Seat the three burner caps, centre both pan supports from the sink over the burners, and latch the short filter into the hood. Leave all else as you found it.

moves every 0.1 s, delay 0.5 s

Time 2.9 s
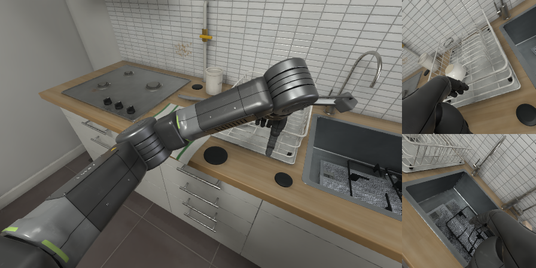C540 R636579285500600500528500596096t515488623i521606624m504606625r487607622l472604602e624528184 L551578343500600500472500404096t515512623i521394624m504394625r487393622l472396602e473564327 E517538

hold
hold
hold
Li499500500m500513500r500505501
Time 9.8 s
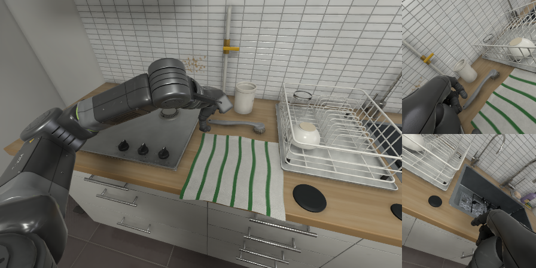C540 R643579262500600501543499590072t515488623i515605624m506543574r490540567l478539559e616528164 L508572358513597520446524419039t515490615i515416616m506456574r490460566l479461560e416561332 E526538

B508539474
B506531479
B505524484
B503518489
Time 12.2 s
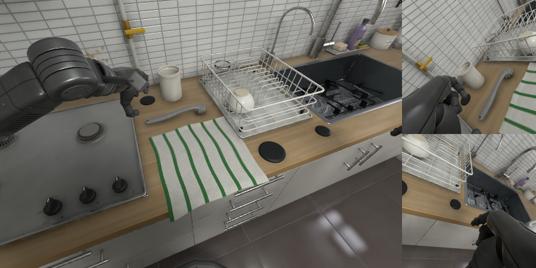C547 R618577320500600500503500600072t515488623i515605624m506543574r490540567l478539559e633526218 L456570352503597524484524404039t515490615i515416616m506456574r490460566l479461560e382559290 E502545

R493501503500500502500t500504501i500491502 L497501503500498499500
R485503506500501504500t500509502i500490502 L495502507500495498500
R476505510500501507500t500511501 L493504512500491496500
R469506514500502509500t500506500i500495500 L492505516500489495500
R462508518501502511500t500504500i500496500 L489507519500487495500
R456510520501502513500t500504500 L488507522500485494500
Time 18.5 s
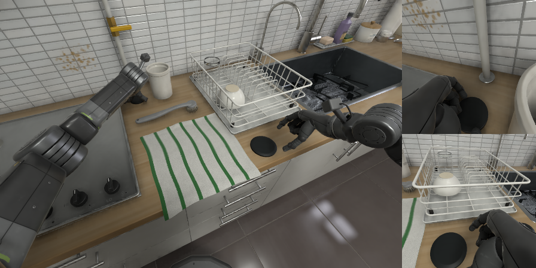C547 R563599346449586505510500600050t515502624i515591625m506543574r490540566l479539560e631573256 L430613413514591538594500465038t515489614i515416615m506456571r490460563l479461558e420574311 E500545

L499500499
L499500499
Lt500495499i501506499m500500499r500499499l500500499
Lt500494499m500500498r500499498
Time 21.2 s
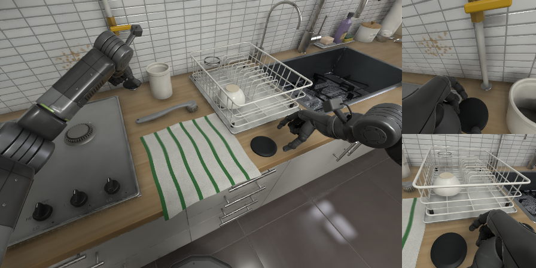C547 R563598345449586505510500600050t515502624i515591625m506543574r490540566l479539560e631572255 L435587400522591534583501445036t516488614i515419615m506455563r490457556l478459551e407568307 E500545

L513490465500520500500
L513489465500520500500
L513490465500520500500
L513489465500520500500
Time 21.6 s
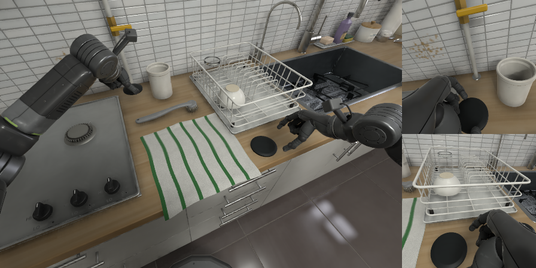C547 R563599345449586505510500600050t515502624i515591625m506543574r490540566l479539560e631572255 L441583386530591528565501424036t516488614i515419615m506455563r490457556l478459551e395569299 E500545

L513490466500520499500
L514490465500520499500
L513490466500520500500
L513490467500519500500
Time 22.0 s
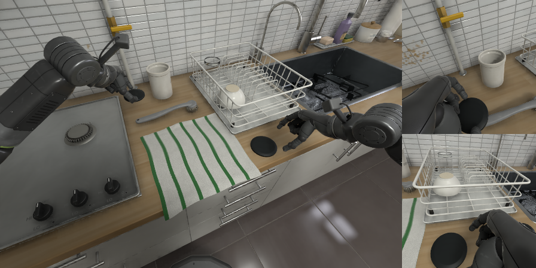C547 R563599346449586505510500600050t515502624i515591625m506543574r490540566l479539560e632572256 L446580374536591520544502410036t516488614i515419615m506455563r490457556l478459551e387569292 E500545

L511491471500517500500
L510492475500514500500e492494492
L507494481500511500500
L505495486500508499500
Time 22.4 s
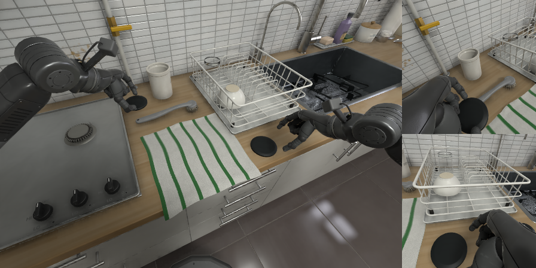C547 R563599346449586505510500600050t515502624i515591625m506543574r490540566l479539560e632572256 L452576359540591510518503402036t516488614i515419615m506455563r490457556l478459551e381568285 E500545

L503497493
L501498497500501500500
hold
hold
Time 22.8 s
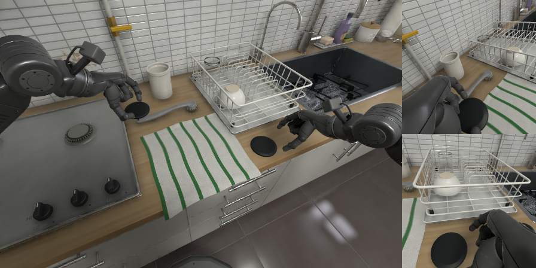C547 R563598345449586505510500600050t515502624i515591625m506543574r490540566l479539560e632572256 L457572346540592500492503400036t516488614i515419615m506455563r490457556l478459551e378566282 E500545

Lt502490498r500499500
hold
hold
L500499500
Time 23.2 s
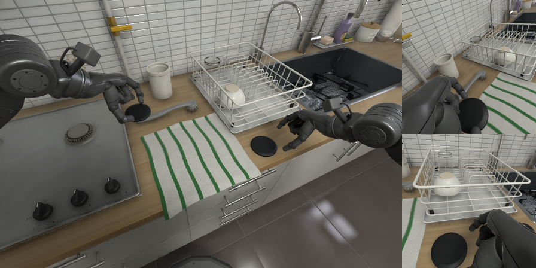C547 R563598345449586505510500600050t515502624i515591625m506543574r490540566l479539560e632572256 L458571343541591498487504401036t516488614i515419615m506455563r490457556l478459551e377566281 E500545

hold
hold
hold
R494503501
R489507502
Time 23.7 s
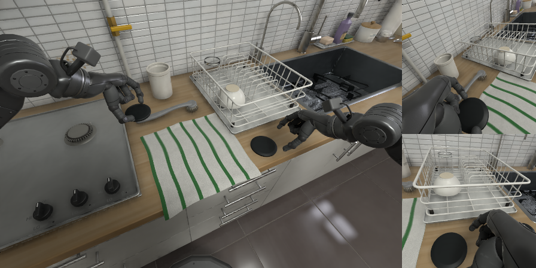C547 R563598345449586505510500600050t515502624i515591625m506543574r490540566l479539560e632572256 L458571343541591498487503401036t517488614i515419615m506455563r490457556l478459551e377566281 E500545

R483510503 L499499500
R481511503
R482512503 Lt499490499
R486511502
R492509501 L500499499
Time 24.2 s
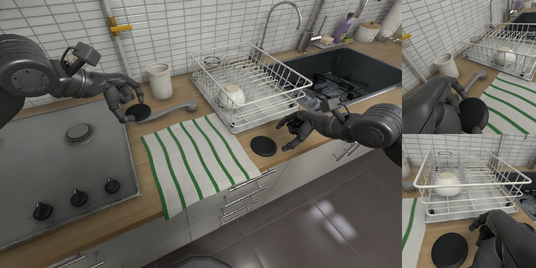C547 R562599346449586505510500600050t515502624i515591625m506543574r490540566l479539560e631572256 L458571344541591498487503401036t517488614i515419615m506455563r490457556l478459551e377566281 E500545

R495509500
R498509500
R499509500
R500509499
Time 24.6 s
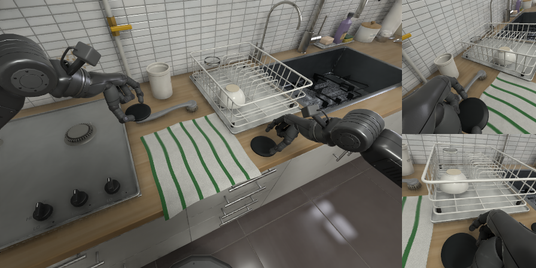C547 R555604347449586505510500600050t515502624i515591625m506543574r490540566l479539560e628579260 L458571344541591498487503401036t517488614i515419615m506455563r490457556l478459551e377566281 E500545

R500508499
R500505499
Ri499500500
Rt499502499i499496496
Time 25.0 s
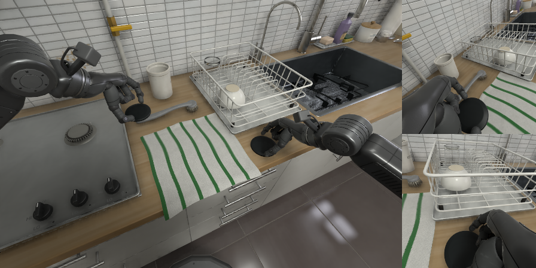C547 R553609348449586505510500600050t515502624i515591625m506543574r490540566l479539560e626582262 L458571344541591498487503401036t516487614i515419615m506455563r490457556l478459551e377566281 E500545

Rt499502500i499494493
Ri499493492
Rt499506501i500493500
Rt497511501i500491504m500500498r500500498l500500499
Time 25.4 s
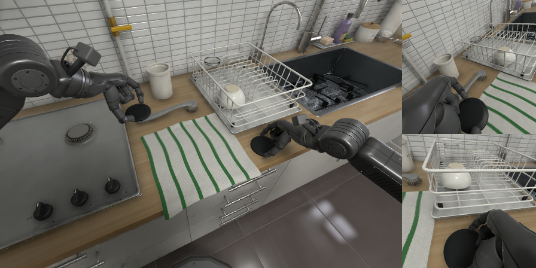C547 R553610348449586506510499600051t516502624i516591625m506543574r490540566l479539560e626583261 L458571344541591498487504401036t516487614i515419615m506455563r490457556l478459551e377566281 E500545

Rm500500497l500500498
Rt498512499i500490501r500500497
Rt498511499i501489499m500500497l501501498
hold
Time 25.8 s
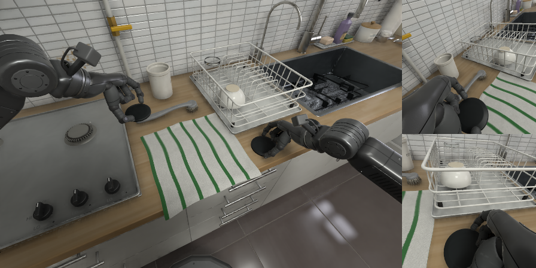C547 R553611348449586505510500600051t517501624i515590619m506543574r490540566l479539560e626583261 L458572344541591498487503401036t516487614i515419615m506455563r490457556l478459551e377566281 E500545

Rt498511499i501488499m500500497r500501498l501501498
Rt498513499i501487499r500501498l500500498
hold
R499502499t498515499i501484499m500500498r500501498l500500498
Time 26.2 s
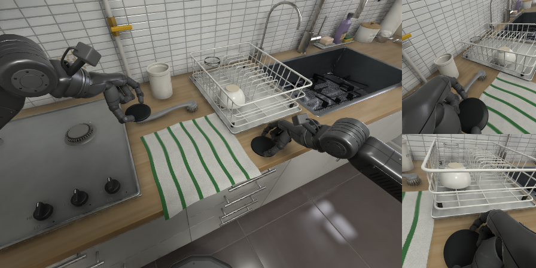C547 R553610348449586505510500599045t518506624i515589622m506543571r490540564l478539558e626583261 L458571344541591498487504401036t516487614i515419615m506455563r490457556l478459551e377566281 E500545

hold
Rt498517499i501482499m500501498r500501498
Rt498518498i501481498r500501498l500501499
Rt499519498i502480498m500501499l500501499
Rt499521498i502479498m500500499r500501498l500501499 Lt501490498i500510498
Rt499522498i502478497l500500499
Rt499523498i501477497m500500498
R499501499t499524498i501476497r500500499l500500499
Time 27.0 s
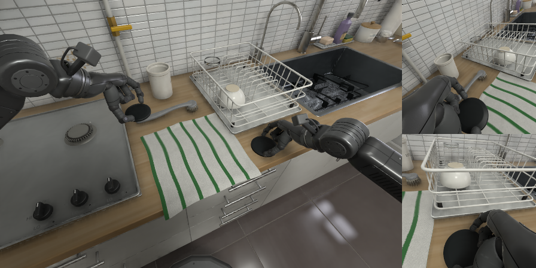C547 R553611348449586505510500599046t518506623i515589622m506544566r490542559l479540554e626583261 L458571344541591498487503401036t516487614i515419615m506455563r490457556l478459551e377566281 E500545

R499498498
R499495498
R500491499
R500487500t501525497m500500499r499501499l500501499
R500482499
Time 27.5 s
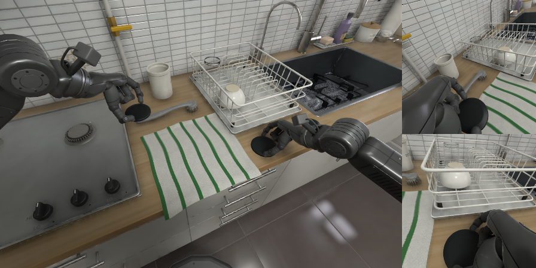C547 R553611348449586505510500599046t518506623i515589622m506544565r490543558l478541552e626583261 L458571344541591498487503401036t516488614i514419615m506455563r490457556l478459551e377566281 E500545

R500477499
R500471500
R499467499
R497461498500498500500
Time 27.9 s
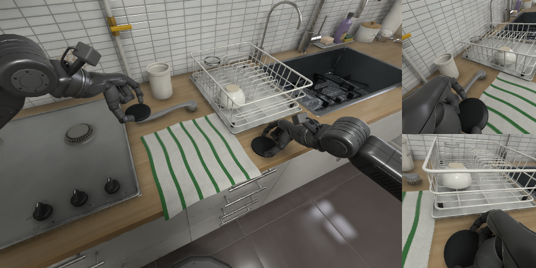C547 R553609348449586505510500600046t516506624i514588622m506545564r490543557l478541552e626582261 L458571344541591498487503401036t517488614i514419615m506455563r490457556l478459551e377566281 E500545

R493457497500496500500
R485458494500492500500
R477461492500488500500
R476467491500488500500
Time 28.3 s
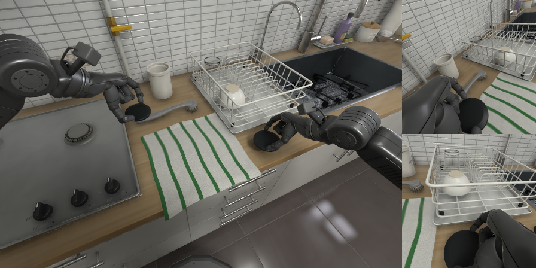C547 R553601348449586505510500600046t516506623i514588622m506545563r489543556l478542551e626580263 L458571344541591498487503401036t517488614i514419615m506455563r490457556l478459551e377566281 E500545

R479471492500489500500
R485478494500492501500
R489483495500494501500
R494491497500496500500t503525497
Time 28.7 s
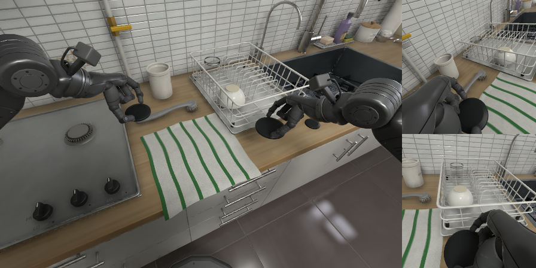C547 R550585346449586502504500600046t516506623i514588622m506545563r489543556l478542551e625576270 L458571344541591498487503401036t517488614i514419615m506455563r490457556l478459551e377566281 E500545

Lt499490498i502510498
hold
hold
hold
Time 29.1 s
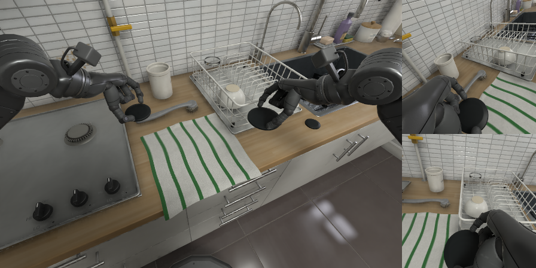C547 R541573343449586494489500599046t516506624i514588622m506545563r489543556l478542551e621574278 L458572344541591498487503401036t517488614i514419615m506455563r490457556l478459551e377566281 E500545

Rt500525497i503476497
R501498499
hold
hold
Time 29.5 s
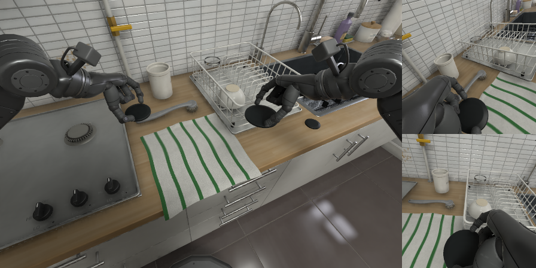C547 R540571343449586492485500599046t518506624i514588622m506545563r489543556l478542551e620574280 L458572344541591498487503401036t516488614i515419615m506455563r490457556l478459551e377566281 E500545

hold
R500499498 B499503504
B498512515
B495525531
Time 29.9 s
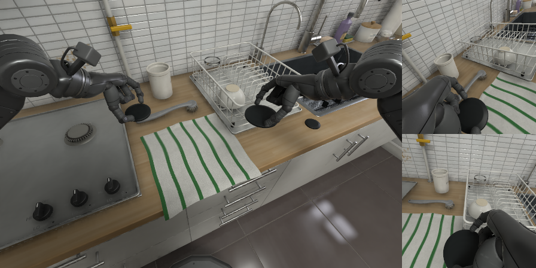C547 R540571343449586492486500599046t518506624i514588622m506545563r489543556l478542551e620573280 L458572344541591498487503401036t516488614i515419615m506455563r490457556l478459551e377566281 E500545

B492538547
B489548560
R495497498 B487555569
B486557572
B486557571
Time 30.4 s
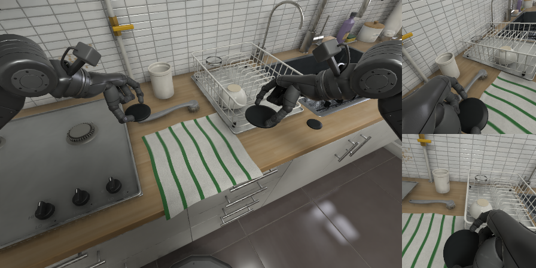C547 R540572342449586492486500599046t518506624i515588622m506545563r489543556l478542551e618573281 L458571343540591498487503401036t516488614i515419615m506455563r490457556l478459551e375566279 E500545

B487553566
B489545557
B492534544
B495522528
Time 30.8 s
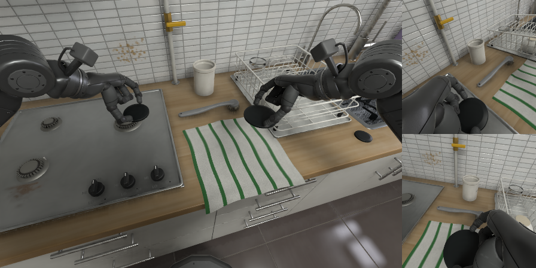C548 R539571342449586492485500599046t518506624i515588622m506545563r489543556l478542551e619573280 L457572343541591498487503401036t516488614i515419615m506455563r490457556l478459551e376565279 E500545

hold
hold
Lt502490499
hold
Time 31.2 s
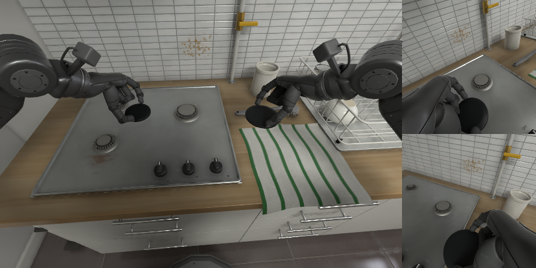C547 R540571342450586492486500599046t518506624i515588622m506545563r489543556l478542551e621573280 L459572343541591498487504401036t515488614i515419615m506455563r490457556l478459551e378566281 E500545

hold
hold
hold
hold
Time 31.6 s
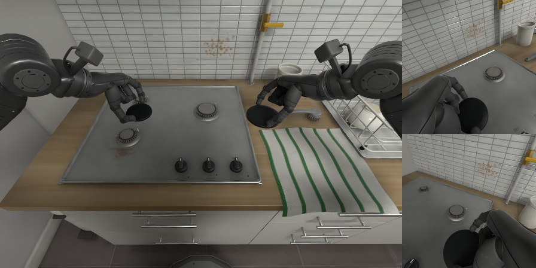C547 R541571343449586492486500599046t518506624i515588622m506545563r489543556l478542551e621573280 L459571344541591498487503401036t515488614i515419615m506455563r490457556l478459551e379566282 E500545

hold
R498501505 L494501501500499500500t500491498
R495503512500501500500 L486504503
R491505520500502500500 L477508505499498500500
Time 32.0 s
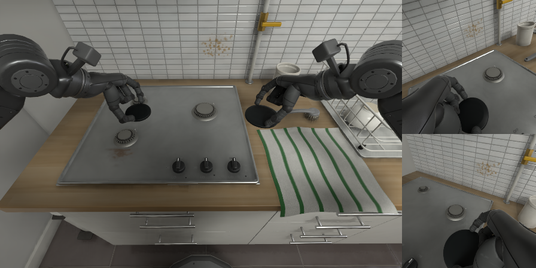C547 R540571342449586492486500599046t518506624i515588622m506545563r489543556l478542551e620574280 L458572344541591498487503401035t517487614i515419615m506455563r490457556l478459551e377566281 E500545

R489507526500503500500 L472510507499497500500
R487510534501503500500 L464513510499496500500
R486512539501504500500 L459515511499496500500
R484513542501504500500 L455517512499495500500
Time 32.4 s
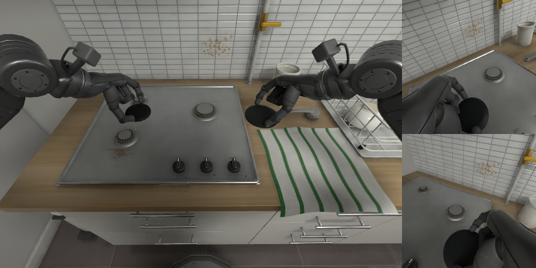C547 R540572343449586492486500599046t518506624i515588622m506545563r489543556l478542551e619574281 L457572344541591498487503401036t517487614i515419615m506455563r490457556l478459551e377566280 E500545

R483514544500504500500 L454517512500495500500
R483514545501504500500 L456518512499495501500
R483513545501505500500 L462519510499495501500
R485514542501505500500 L475522506
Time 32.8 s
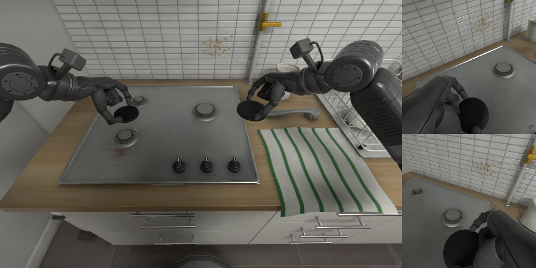C547 R536575354449586494489501599046t518506624i515588622m506545563r489543556l478542551e613576288 L446576347541591498491502400036t517488614i515419615m506455563r490457556l478459551e373566273 E500545

R487516537501504500500 L487524502
R492520524 L496522500
R497523512501502501500 L500518499t499491499
R500522503 L501509499
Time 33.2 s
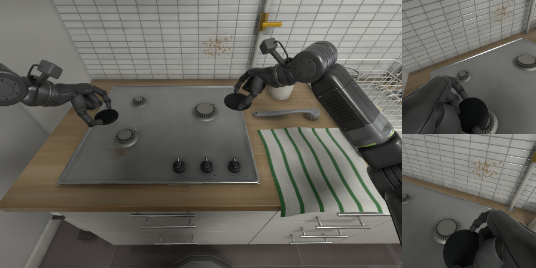C547 R529582373449586496494501600046t518506624i515588622m506545563r489543556l478542551e601578297 L428584353541591499498500400036t517488614i515419615m506455563r490457556l478459551e369565264 E500545

R501517500
R501509499 L501498499
hold
hold
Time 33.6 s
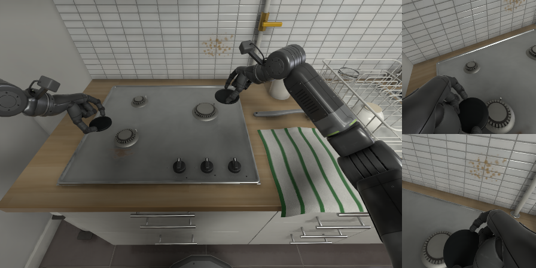C548 R523589388449586499498501600046t518506624i515588622m506545563r489543556l478542551e591578304 L420594354540591500500500400036t517488614i515419615m506455563r490457556l478459551e368565260 E500545

hold
hold
hold
L502497498
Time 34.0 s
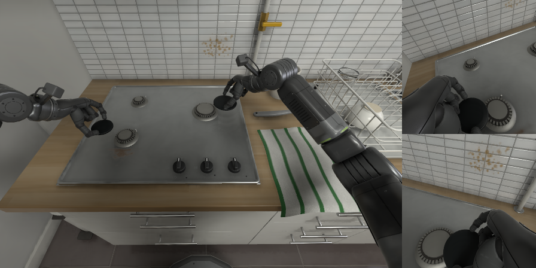C547 R523597389448586500500500600046t518506624i515588622m506545563r489543556l478542551e590582302 L420597355540592500500500400036t516488614i515419615m506455563r490457556l478459551e368566259 E500545

hold
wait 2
R493499500 L508500500
R484500500 L516503500
R475502500e485498508 L524505500
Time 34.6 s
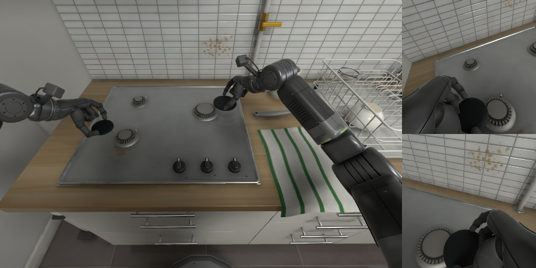C547 R523597389448586500500500600046t518506624i515588622m506545563r489543556l478542551e590582302 L421597354540592500500500400036t516488614i515419615m506455563r490457556l478459551e368566259 E500545

R471502501 L527506501
R471502501 L525506501
R474502501 L521506500
R483503500 L514505499
R491503499 L508504499
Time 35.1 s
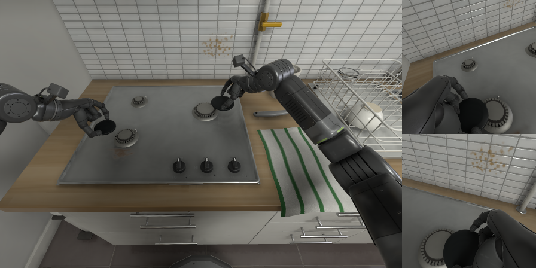C547 R519597389448585500500500600046t518506624i515588622m506545563r489543556l478542551e588583303 L423597355540592500500500400036t516488614i515419615m506455563r490457556l478459551e368567261 E500545

R497504499 L504505499
R499505499 L503505499e500499501
R500506499 L501506499
R500506499 L500505499
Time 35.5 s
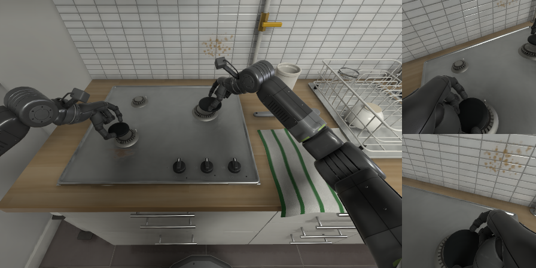C547 R508599390448586500500500600046t518506624i515588622m506545563r489543556l478542551e580582306 L433601355540592500500500400036t516488614i515419615m506455563r490457556l478459551e371571265 E500545

R501506499 L501506499
R501506499 L501506499t502490499
R501504499 L501503499
hold
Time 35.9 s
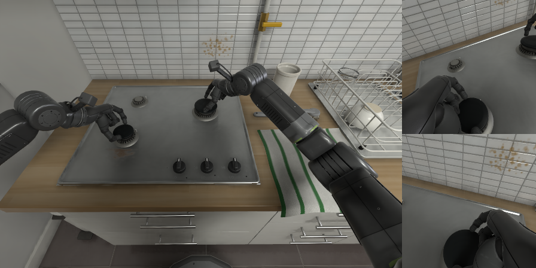C547 R505601390448586500500500600046t518506624i515588622m506545563r489543556l478542551e578583306 L435604355540592500500500400036t516488614i515419615m506455563r490457556l478459551e372572266 E500545

hold
Rt500519498i501482498 Lt500493499i501507499
Rt500506500i500494500 Lt500498500i500503500
Rt500499501i500501501 Lt500501501i500499501
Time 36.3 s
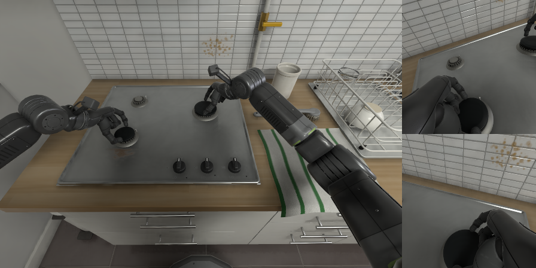C547 R504605390448586500500500600046t518506624i515588622m506545563r489543556l478542551e578585306 L435606355540592500500500400036t516488614i515419615m506455563r490457556l478459551e372573266 E500545

Rt501498501i500502503 Lt500502503i500498503
Rt501497501 Lt500503504i500497504
Rt501496500i500503502 L501499499t500504506i500494509m500501504r500501502l501501502
Rt499494500i500507501m500500502r500499501l500499501 Lt498508508i500492508m500501507r500502506l500501503
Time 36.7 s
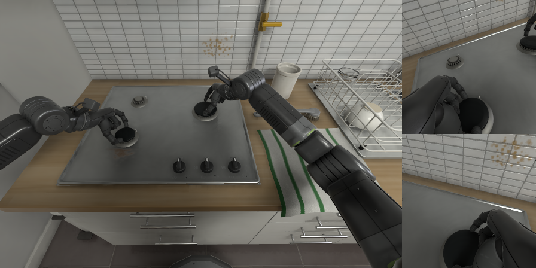C547 R504605390448586500500500600046t518506624i515588622m506545563r489543556l478542551e578585306 L435607355540592500500500400035t517487614i515419615m506455563r490457556l478459551e372573266 E500545

Rt497491500i500513500m500499506r500500503l501498504 Lt499506506i500493506m500502507r500502504l501503504
Ri500513499r500499504l501499503 Lt501504503m500500506r500502506l501501505
Rt497495500i500506500m500500506r501497505l501498505 Lt502502500i500499500m500500504r500501505
Ri500499501m500500506r500498505l500500503 Lt501502500m500499503r500501505l500500503
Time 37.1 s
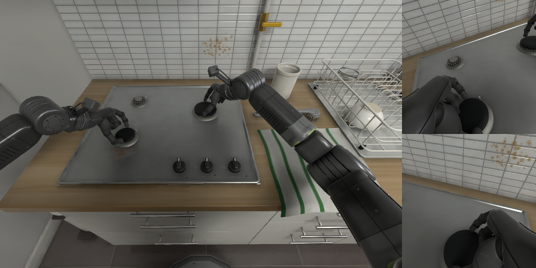C547 R504605390448585500500500600048t519504624i515590624m506545563r489543556l478542551e578585306 L435607356540592500500500400039t517489617i515417618m506455563r490457556l478459551e372573266 E500545

Ri500496501m500500505r500499504l500500503 Lt498502500r500500502l500500502
Rr500500504l500500502 L501497499m500500501r500500501l500500502
Rr500500502
R501498499m500500501r500500502 L501495499
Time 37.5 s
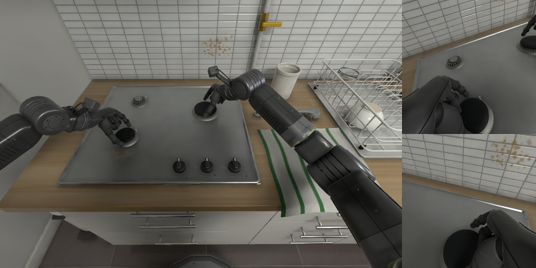C547 R504605390448586500500500600063t516495625i515602625m506544567r490543559l478541554e578585306 L435607356540592500500500400049t516497625i515407626m506457571r490459561l478461555e372573266 E500545

R501493499r500500501l501500501 L501491499
R501488499 L501486499
R501483499 L501481499
R501480499l500499501 L501476499
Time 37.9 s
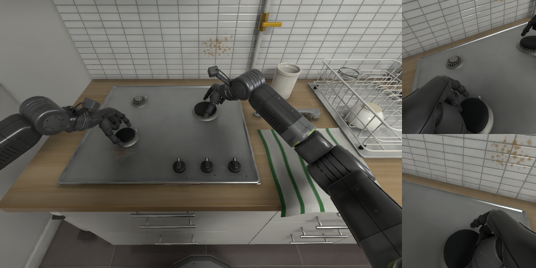C547 R504605390448586500500500600063t515493624i515600625m506544573r490541564l478540557e578585306 L435607355540592500500500400052t516499625i515408625m506456574r490460565l478461559e372573266 E500545

R501472499 L501468499
R501466498 L502462499
R505461495501499498500 L507460497502501503500
R511461489502499496500e510480505 L513463495505502507500
